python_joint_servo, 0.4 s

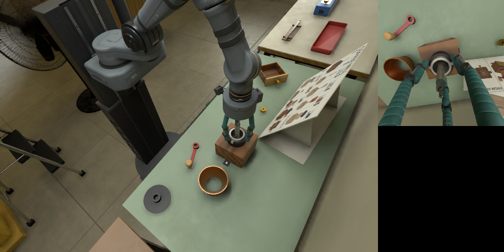R joints -15 13 43 112 -8 29 -35, 565 49 128, 0 -1 -100, -50 87 -1, 70. Torso joints 857. Base. Camera 754 -335 759, -46 40 -80, 78 61 -15
arm.servo_j([-0.261, 0.233, 0.753, 1.949, -0.141, 0.507, -0.613])
arm.gripper.move(0.070)
torso.move(0.857)
base.move(0.000, 0.000, 0.000)

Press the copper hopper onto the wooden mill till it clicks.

arm.servo_j([-0.244, 0.209, 0.597, 1.941, -0.190, 0.698, -0.660])
